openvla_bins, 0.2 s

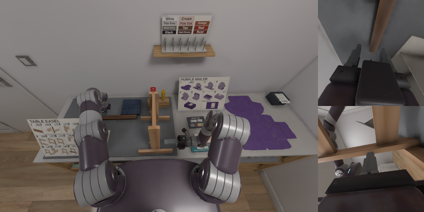R 45 230 778, -100 2 -1, 0 60 80, 0. L -433 46 987, -25 47 85, 2 88 -48, 57. Base. Head -1 53. Camera 925, 0 -60 -80

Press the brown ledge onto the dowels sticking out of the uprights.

128 128 128 128 128 128 0 131 139 140 128 128 128 155 128 128 128 128 128
